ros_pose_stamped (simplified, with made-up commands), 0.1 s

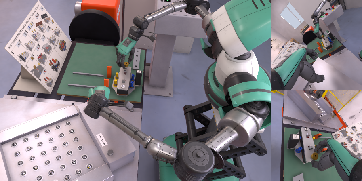R 490 -243 92, -1 -1 -100, 69 72 -1, 31, tips 15 24 124, 24 69 125, 7 70 125, -10 40 66, -21 39 59. L 560 116 178, 1 -21 -98, -4 98 -21, 67, tips 15 -6 125, 24 -88 126, 6 -88 125, -10 -40 66, -21 -39 59. Base. Camera 480 752 951, -4 -68 -73, -100 -2 7
right_pose: {position: {x: 0.4900, y: -0.2425, z: 0.0920}, orientation: {x: -0.372, y: -0.928, z: 0.008, w: 0.001}}
right_gripper: {position: 0.0309}
right_thumb: {thumb_x: 0.0149, thumb_y: 0.0238, thumb_z: 0.1241}
right_index: {index_x: 0.0238, index_y: 0.0693, index_z: 0.1249}
right_middle: {middle_x: 0.0066, middle_y: 0.0702, middle_z: 0.1249}
right_ring: {ring_x: -0.0098, ring_y: 0.0400, ring_z: 0.0658}
right_little: {little_x: -0.0214, little_y: 0.0392, little_z: 0.0595}
left_pose: {position: {x: 0.5603, y: 0.1165, z: 0.1782}, orientation: {x: -0.022, y: 0.994, z: -0.105, w: 0.004}}
left_gripper: {position: 0.0672}
left_thumb: {thumb_x: 0.0152, thumb_y: -0.0057, thumb_z: 0.1246}
left_index: {index_x: 0.0239, index_y: -0.0882, index_z: 0.1256}
left_middle: {middle_x: 0.0059, middle_y: -0.0876, middle_z: 0.1253}
left_ring: {ring_x: -0.0096, ring_y: -0.0403, ring_z: 0.0657}
left_little: {little_x: -0.0213, little_y: -0.0387, little_z: 0.0595}
base: {forward: 0.0000, left: 0.0000, turn_left: 0.000}

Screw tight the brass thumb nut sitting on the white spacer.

right_pose: {position: {x: 0.4905, y: -0.2409, z: 0.0924}, orientation: {x: -0.177, y: -0.984, z: 0.004, w: 0.002}}
right_gripper: {position: 0.0310}
right_thumb: {thumb_x: 0.0150, thumb_y: 0.0239, thumb_z: 0.1241}
right_index: {index_x: 0.0237, index_y: 0.0687, index_z: 0.1248}
right_middle: {middle_x: 0.0066, middle_y: 0.0710, middle_z: 0.1249}
right_ring: {ring_x: -0.0098, ring_y: 0.0400, ring_z: 0.0659}
right_little: {little_x: -0.0212, little_y: 0.0392, little_z: 0.0595}
left_pose: {position: {x: 0.5604, y: 0.1166, z: 0.1783}, orientation: {x: -0.022, y: 0.994, z: -0.105, w: 0.004}}
left_gripper: {position: 0.0676}
left_thumb: {thumb_x: 0.0153, thumb_y: -0.0058, thumb_z: 0.1246}
left_index: {index_x: 0.0238, index_y: -0.0884, index_z: 0.1256}
left_middle: {middle_x: 0.0059, middle_y: -0.0878, middle_z: 0.1253}
left_ring: {ring_x: -0.0097, ring_y: -0.0404, ring_z: 0.0654}
left_little: {little_x: -0.0209, little_y: -0.0387, little_z: 0.0589}
base: {forward: 0.0001, left: 0.0000, turn_left: 0.000}
